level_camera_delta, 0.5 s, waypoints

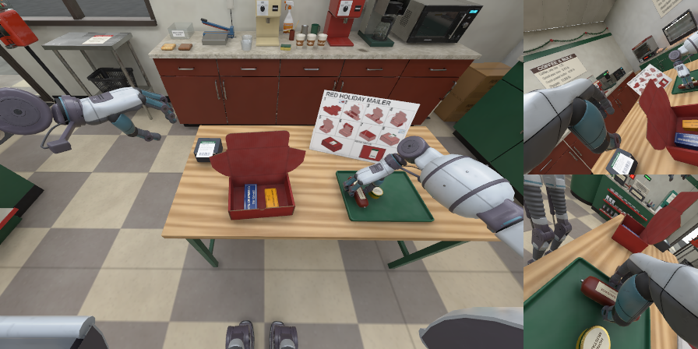R 424 677 434, 1 100 0, -100 1 -7, 39, tips 21 29 153, 30 88 154, 6 89 154. L -291 333 437, 35 86 36, -62 50 -60, 46, tips 22 -25 153, 30 -91 154, 6 -92 154. Base. Head 0 52. Camera 714, 0 79 62, 100 0 0

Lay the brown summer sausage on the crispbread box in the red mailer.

R501447500499500500485t501510499i500493499m500497499 L500500500500500500501t500500500i500500500m500500500 B500500500
